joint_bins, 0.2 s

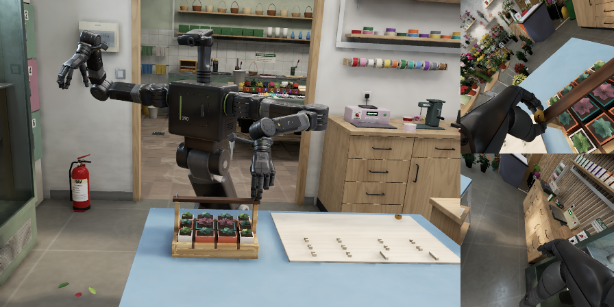R joints 72 84 -18 110 -89 108 -157, 325 -438 446, 0 0 -100, 100 0 0, 96, tips 15 -12 123, 21 106 124, 4 106 125, -13 107 122, -28 104 102. L joints 90 86 -93 109 58 -65 58, 434 484 181, -1 0 -100, -89 -46 1, 20, tips 16 -28 124, 24 -63 126, 6 -64 125, -10 -40 61, -21 -40 55. Torso joints 368. Base. Camera 1631 990 657, -86 -44 -26, -46 88 5

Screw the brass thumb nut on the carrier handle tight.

128 128 128 128 128 128 128 255 128 128 128 128 128 128 128 128 128 128 128 128 128 128 128 125 135 132 113 177 160 33 14 128 128 128 128 128 128 128 128 128 128 128 127 128 128 127 128 128 128 128
